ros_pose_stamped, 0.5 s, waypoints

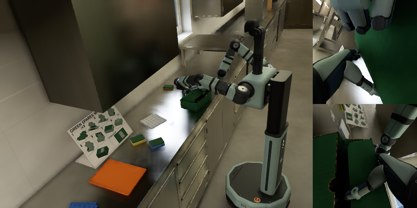R 520 59 1021, 66 4 -75, 49 74 47, 81, tips 18 -22 96, 16 99 98, 3 98 100, -10 95 100. L 633 59 959, 6 1 -100, -9 100 0, 81, tips 15 23 97, 22 -101 98, 4 -100 99, -11 -101 96. Base. Camera -545 1589 1975, 62 -61 -48, -75 -65 -14
right_pose: {position: {x: 0.5200, y: 0.0589, z: 1.0210}, orientation: {x: 0.333, y: 0.874, z: 0.143, w: 0.323}}
right_gripper: {position: 0.0806}
right_thumb: {thumb_x: 0.0180, thumb_y: -0.0216, thumb_z: 0.0964}
right_index: {index_x: 0.0157, index_y: 0.0988, index_z: 0.0979}
right_middle: {middle_x: 0.0031, middle_y: 0.0980, middle_z: 0.0996}
right_ring: {ring_x: -0.0105, ring_y: 0.0946, ring_z: 0.0996}
left_pose: {position: {x: 0.6330, y: 0.0588, z: 0.9594}, orientation: {x: -0.046, y: 0.998, z: 0.002, w: 0.031}}
left_gripper: {position: 0.0806}
left_thumb: {thumb_x: 0.0153, thumb_y: 0.0228, thumb_z: 0.0969}
left_index: {index_x: 0.0215, index_y: -0.1006, index_z: 0.0977}
left_middle: {middle_x: 0.0036, middle_y: -0.1004, middle_z: 0.0985}
left_ring: {ring_x: -0.0107, ring_y: -0.1012, ring_z: 0.0956}
base: {forward: 0.0000, left: 0.0000, turn_left: 0.000}

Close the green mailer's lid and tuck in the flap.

right_pose: {position: {x: 0.5063, y: 0.0655, z: 1.0070}, orientation: {x: 0.234, y: 0.913, z: 0.096, w: 0.319}}
right_thumb: {thumb_x: 0.0124, thumb_y: -0.0250, thumb_z: 0.0943}
right_index: {index_x: 0.0173, index_y: 0.0957, index_z: 0.1000}
right_middle: {middle_x: 0.0031, middle_y: 0.0972, middle_z: 0.1007}
right_ring: {ring_x: -0.0105, ring_y: 0.0920, ring_z: 0.1005}
left_pose: {position: {x: 0.6319, y: 0.0575, z: 0.9591}, orientation: {x: -0.044, y: 0.999, z: 0.001, w: 0.031}}
left_thumb: {thumb_x: 0.0136, thumb_y: 0.0216, thumb_z: 0.0968}
left_index: {index_x: 0.0186, index_y: -0.1006, index_z: 0.0978}
left_middle: {middle_x: 0.0036, middle_y: -0.1006, middle_z: 0.0985}
left_ring: {ring_x: -0.0107, ring_y: -0.1013, ring_z: 0.0956}
base: {forward: -0.0004, left: 0.0000, turn_left: 0.000}
